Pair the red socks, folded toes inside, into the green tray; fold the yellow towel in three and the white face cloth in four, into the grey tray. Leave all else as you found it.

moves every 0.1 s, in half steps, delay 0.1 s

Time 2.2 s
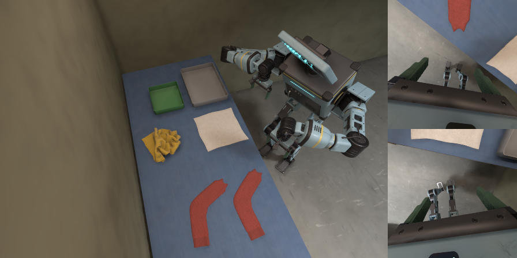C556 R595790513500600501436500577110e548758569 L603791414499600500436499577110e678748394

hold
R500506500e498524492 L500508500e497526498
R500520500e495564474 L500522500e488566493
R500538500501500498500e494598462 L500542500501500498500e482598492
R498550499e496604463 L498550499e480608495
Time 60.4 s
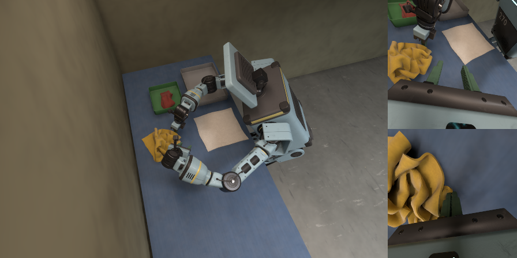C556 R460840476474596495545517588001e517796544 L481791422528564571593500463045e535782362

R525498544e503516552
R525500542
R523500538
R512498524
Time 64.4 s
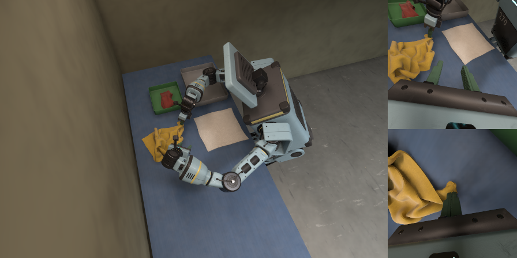C556 R470840491474596491533518593000e519799563 L481791422528564571593500463045e535782362

R504488512502500498522
R500470502
R500454500500500498540
R500446502500500500526
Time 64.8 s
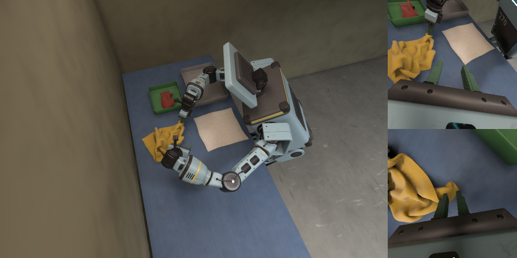C556 R471836494475596492533517593027e520798566 L480791422528564571593500463045e535782363

R502448500
R502468500
R500488500
hold
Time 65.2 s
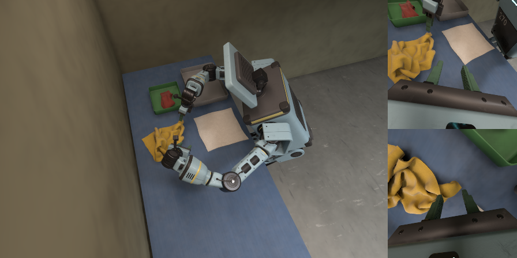C556 R471827494475596492533517593045e519793565 L481791422528564571593500463045e535782363

hold
hold
R500500498498514498520
R498502498498526494500
R498502498498532492500
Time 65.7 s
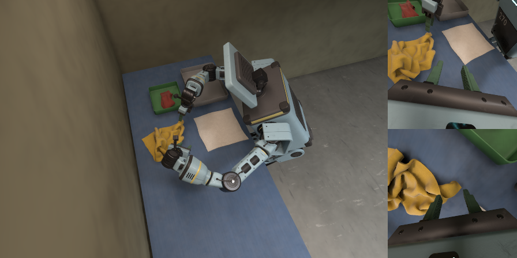C556 R471827494475597493540517590058e519793565 L481791422528564571593500463045e535782363

R498502500498536494500
R498502500498538494500
R498504498496538492500
R498504500496536492500
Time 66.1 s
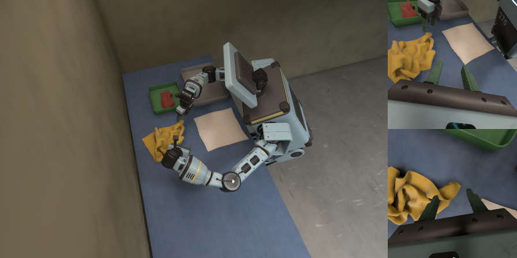C556 R470828494479598497563516576065e518793561 L481791422528564571593500463045e535782363

R498504500498536494500
R498502498498536494500
R498502498498538492500e498488488
R498502498496538492500
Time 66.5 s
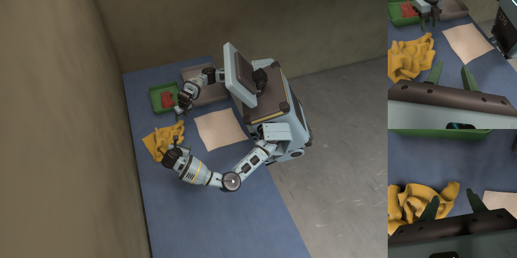C556 R470828493483599500582514556065e517793558 L481791422528564571593500463045e535782363

R498502498498536494500
R498504500498536494500
R498502500498538494500e498488492
R498502500496538492500e498480496
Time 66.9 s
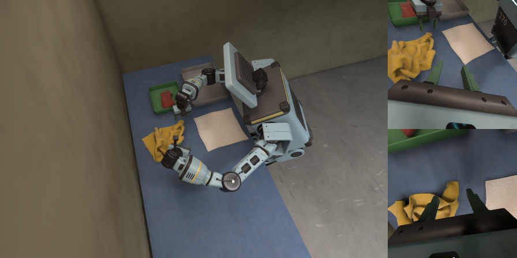C556 R469829493489599502596510527065e517791555 L481791422528564571593500463045e535782363

R498502498496536492500
R498504498498536494500
R500504498498536494500
R500504500496536494500
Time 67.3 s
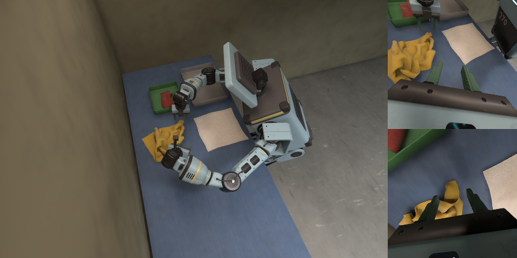C556 R469830493495600502600505500065e516790553 L481791422528564571593500463045e535782363

R498506500496536492500
R498512500498532494500
R498518498498526496500
R498534498500514498500
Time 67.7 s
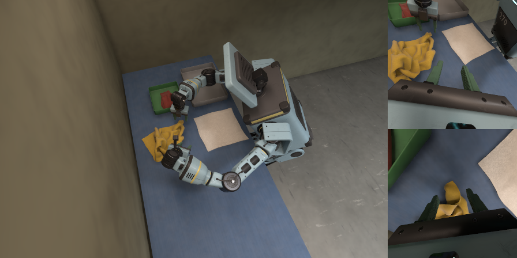C556 R468832493499600500598501478065e516791552 L481791422528564571593500463045e535782363

R498546500
R498546500500500500500
R500536500
R500520500
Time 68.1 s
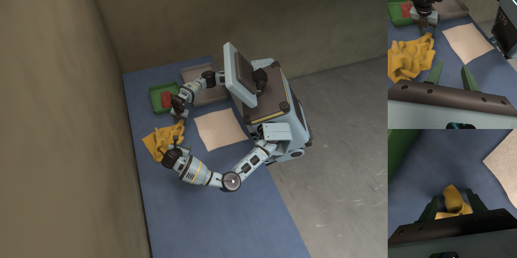C556 R468840493500600500597500474065e517795551 L481791422528564571593500463045e535782363

hold
hold
R500502500500500500487
hold
hold
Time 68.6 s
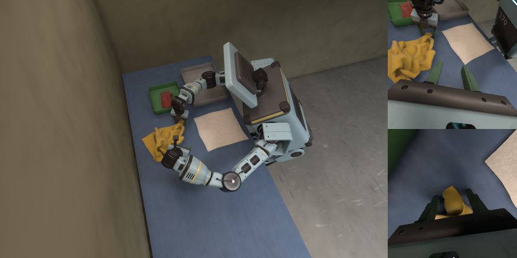C556 R468842493500600500597501474056e517796551 L481791422528564571593500463045e535782363

hold
hold
R500502500500500500487
hold
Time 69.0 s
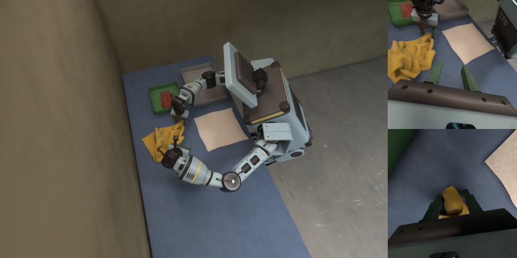C556 R468842493500600500597500474039e517796551 L481791422528564571593500463045e535782363

hold
hold
R500502500500500500490
R500502500500500500490
R500502500500500500496
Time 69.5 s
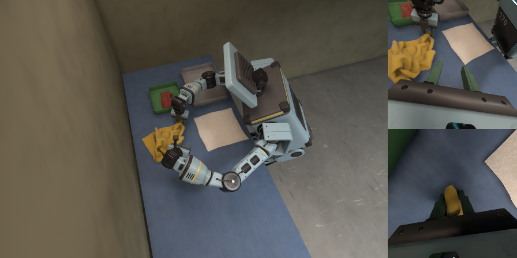C556 R468842493500600500597500474029e517796551 L481791422528564571593500463045e535782363

hold
hold
hold
R500502500500500500490
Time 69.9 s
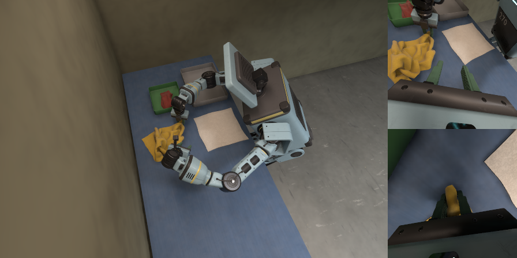C556 R468842493500600500597500474025e517796551 L481791422528564571593500463045e535782363

R500502500500500500490
R500502500498500500497
hold
hold
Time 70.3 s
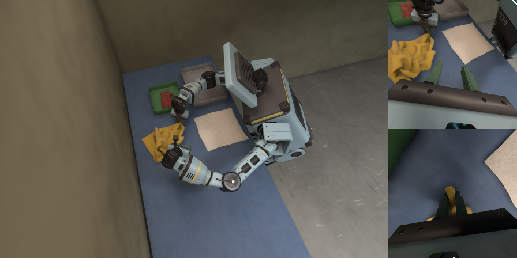C556 R468842493500600500597500474012e517796552 L481791422528564571593500463045e535782363

hold
R500502500500500498494
R500502500500500498494
hold
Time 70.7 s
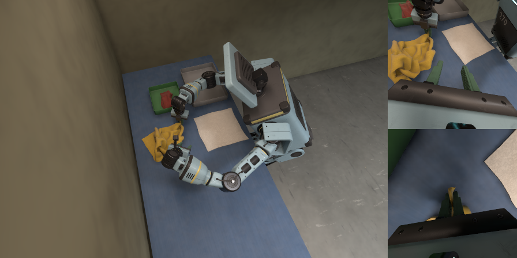C556 R468842493500600500597500474006e517796552 L481791422528564571593500463045e535782362

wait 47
R500500500
hold
R500498500
hold
hold
hold
R500472504
R502442508
R502426510500498502500
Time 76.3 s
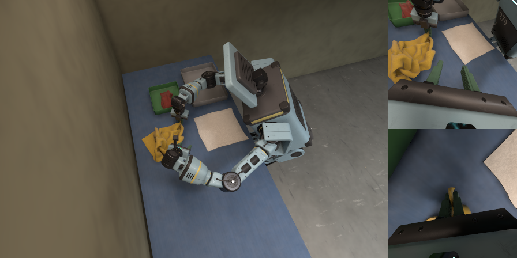C556 R468837493500600500597500474006e517793552 L480791422528564571593500463045e535782362

R502426512e494442514
R502418516502496506500e496424522
R504410522502494510500e500424528
R506408524500494512500e504424530
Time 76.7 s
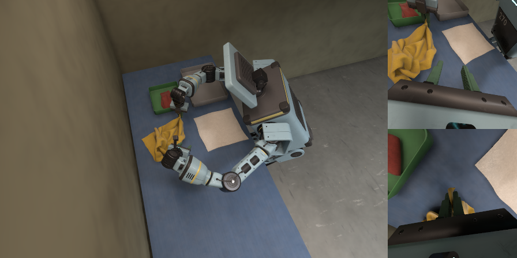C556 R469821496497600501597503476006e516779557 L480791422528564571593500463045e535782363

R504408526500492512490e510432532
R504406524502492514500e514430528 Le500496500
R506406524502492514500e518430528
R510408524502492512500e522428526
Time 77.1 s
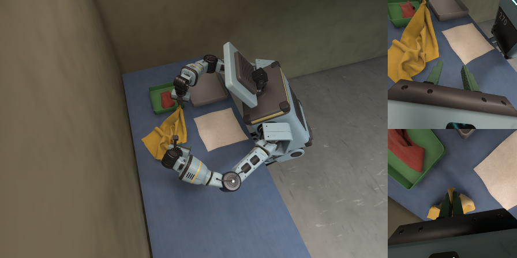C556 R470801502487599501597513481005e519764563 L481791422528564571593500463045e535782362

R512406524502492512500e526428524
R514408524502492512500e526438522
R514408524502492514500
R516406522500492514500
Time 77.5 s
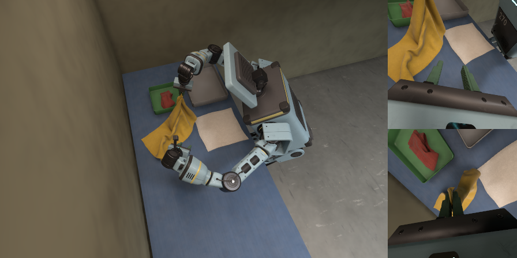C556 R472781507478598502597522487005e525751568 L481791422528564571593500463045e535782362

R516408520500492512500 L498500506
R516414518502494510500 L490502530500496500500
R514420514502494508500 L479502558500492500500
R512424510 L471504580500488500500
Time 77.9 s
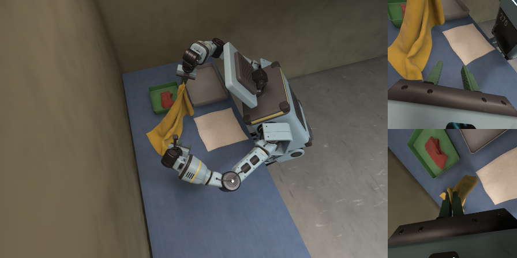C556 R476762511470596501595530492005e529742569 L479791426527564572594500465045e533782365

R512426508 L469504592500486500500
R512428506 L469504592500486500500e470496536
R512428506 L469502590500488500500e471492540
R512432506 L473502578500488502500
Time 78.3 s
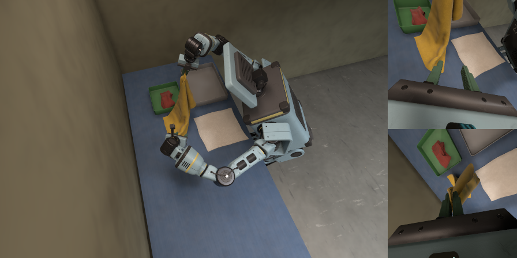C556 R478746513470595501595530493005e533734564 L473791445520564574597500474045e526782373

R510442504 L477504562500490502500
R506466500 L486502532500494500500
hold
L500500500
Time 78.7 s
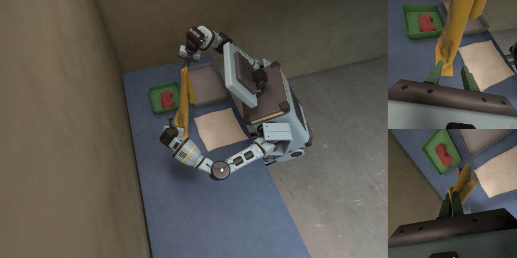C556 R480736513470595501595530493005e535730560 L469792456516564575598500479045e523782378

hold
hold
hold
hold
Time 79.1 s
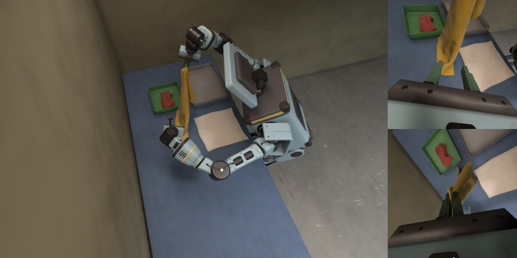C556 R480736513469595501595531493005e535730561 L469792456516564575598500479045e524782378

hold
hold
hold
hold
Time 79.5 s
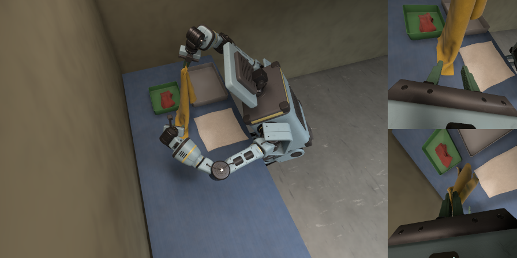C556 R480736513469595501595531493005e535730561 L469792456516564575598500479045e524782378

hold
hold
hold
hold
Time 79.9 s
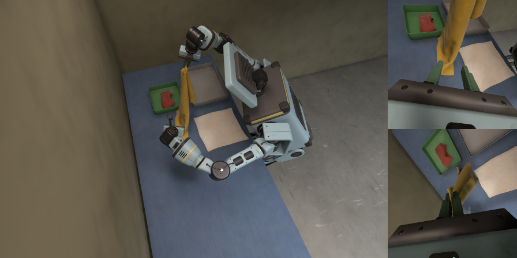C556 R480736513469595501595531493005e535730561 L469792456516564575598500479045e524782378

hold
hold
hold
hold
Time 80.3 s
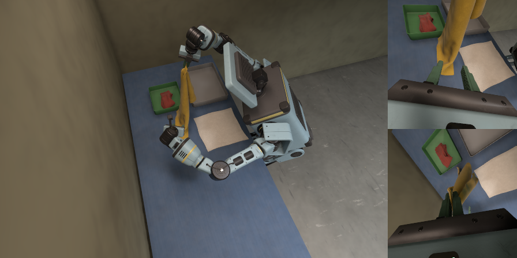C556 R480736513469595501595531493005e535730561 L469792456516564575598500479045e524782378

hold
hold
hold
hold
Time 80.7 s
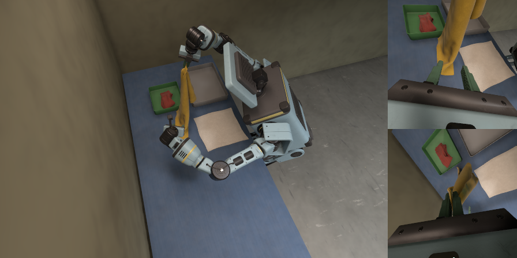C556 R480736513469595501595531493005e535730561 L469792456516564575598500479045e524782378

hold
hold
hold
hold
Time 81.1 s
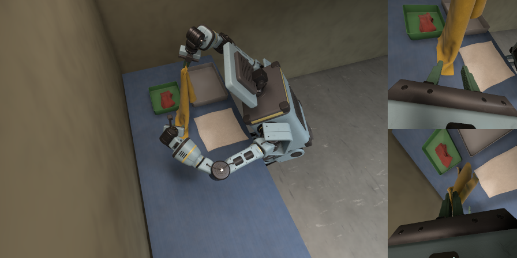C556 R480736513469595501595531493005e535730561 L469792456516564575598500479045e524782378

hold
hold
hold
hold
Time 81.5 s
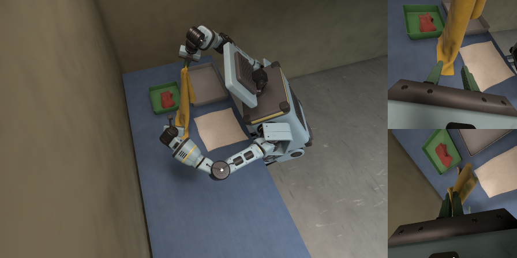C556 R480736513469595501595531493005e535730561 L469792456516564575598500479045e524782378

hold
hold
hold
hold
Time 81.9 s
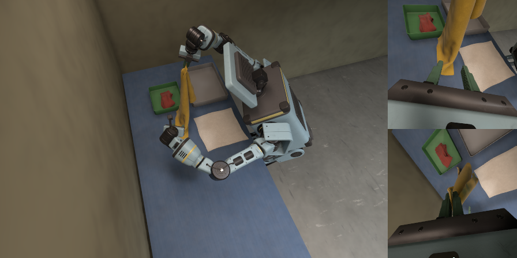C556 R480736513469595501595531493005e535730561 L469792456516564575598500479045e524782378

hold
hold
R498496498504488504500
R494492496508476506500
R494490494510468508500
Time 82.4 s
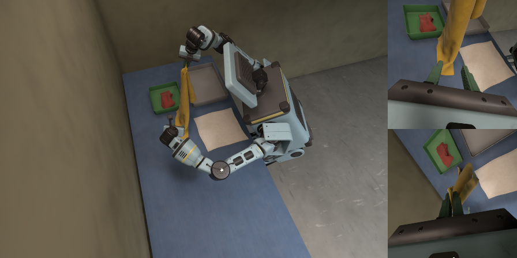C556 R480735513468595501595532502005e535730560 L469792456516564575598500479045e524782378

R494490494512466508500
R494490494512466508500
R494490494512466508500
R494490492512464508500
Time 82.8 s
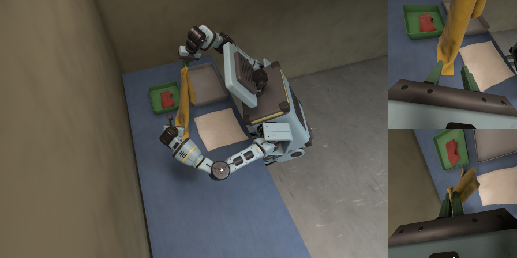C556 R478733512462593501589536528005e536729560 L469792456516564575598500479045e524782378

R496488492512464508500
R494488494512464508500
R494490494512466508500
R494492494512466508500
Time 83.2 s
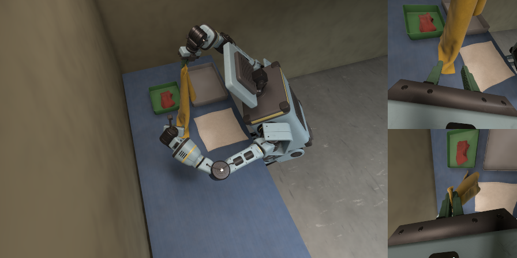C556 R477731510458591499578537551005e536729559 L469792456516564575598500479045e524782378

R496490492512464508500
R496490494512464508500
R496490494512466508500
R496490494512466508500
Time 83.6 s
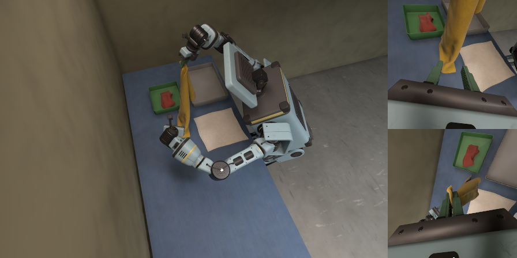C556 R476729509453588496558534574004e536729560 L469792456516564575598500479045e524782378

R496490494512464508500
R496492494512464508500
R498492494512466508500
R498492494514466508500
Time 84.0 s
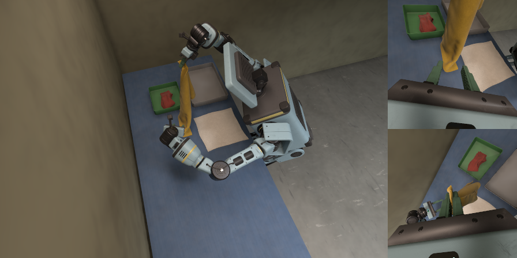C556 R475727507450586492535529589004e536729561 L469792456516564575598500479045e524782378

R500490492514466508500
R500490492516466510500
R500492494516466510500
R500492494516468508500
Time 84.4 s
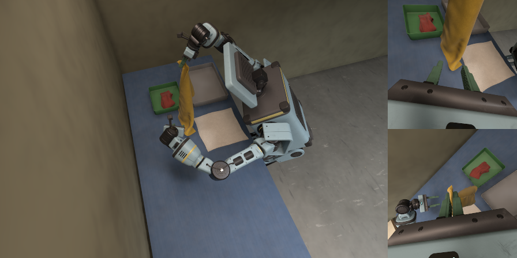C556 R475725506448584489513521597004e536729561 L469792456516564575598500479045e524782378

R500492494516468508500
R502492492516466510500
R502492494516466510500
R502492494516468508500
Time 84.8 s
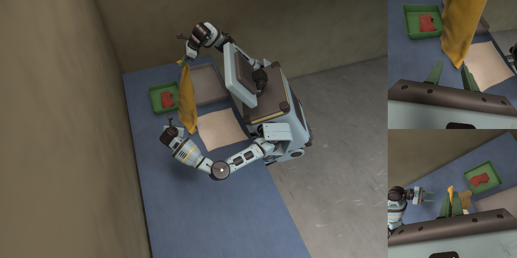C556 R475723504445583486485507599004e536729561 L469792456516564575598500479045e524782378

R502492492516468508500
R504492492516466510500
R504492494516466510500 L498496500
R502492494516468508500 L486482502502506500500
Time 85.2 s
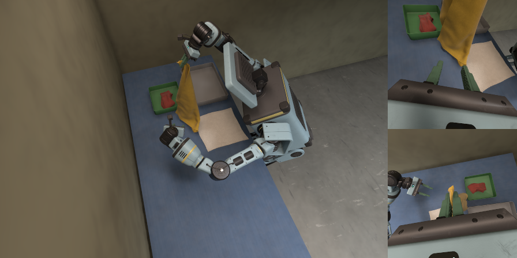C556 R476722503444581483465496593004e537729561 L469792456516564575598500479045e524782378

R502492492516468508500 L472464502506512498500
R502494494514468508500 L462452505508516498500
R502494496514470508500 L460448507508518498500
R504494496512474508500 L466452508508516498500
